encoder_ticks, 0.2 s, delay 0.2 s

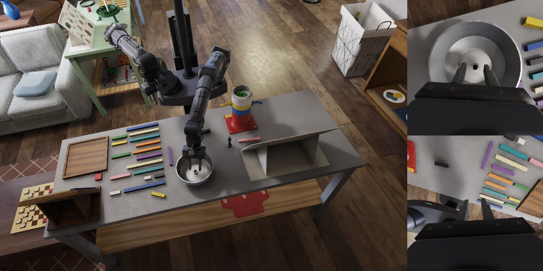R joints 14 16 39 86 -28 90 2, 432 -198 309, 0 0 -100, 41 -91 0, 28. L joints -28 80 -14 31 -8 55 8, 708 -92 64, 36 -13 -93, -34 -94 0, 40. Torso joints 482. Base. Camera 1373 -90 1151, -62 6 -78, 20 98 -8
2211,2229,2491,3025,1728,3077,2067,28,1727,2962,1894,2405,1956,2674,2137,40,482,0,0,2048

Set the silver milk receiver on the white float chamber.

2211,2228,2491,3026,1728,3077,2067,28,1737,2997,1894,2403,1955,2641,2140,40,482,0,0,2048
